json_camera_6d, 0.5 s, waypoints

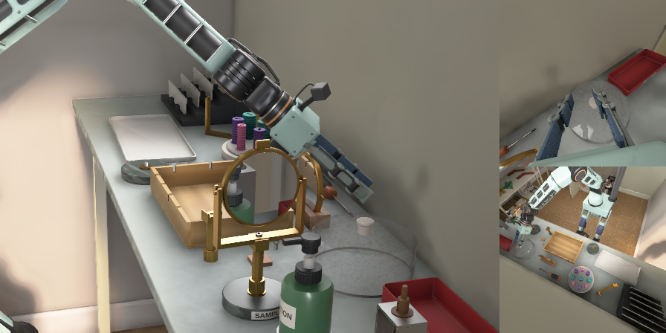R 189 31 1436, 74 65 16, -10 34 -94, 45. Base. Camera 678, 3 -94 -35
{"arm": {"position": [0.189, 0.031, 1.436], "rotation": [0.667, -0.677, -0.312, -0.096, 0.337, -0.937], "gripper": 0.045}, "base": [0.000, 0.000, 0.000]}

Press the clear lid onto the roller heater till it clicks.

{"arm": {"position": [0.198, 0.052, 1.417], "rotation": [0.664, -0.661, -0.349, -0.154, 0.336, -0.929], "gripper": 0.045}, "base": [0.000, 0.000, 0.000]}
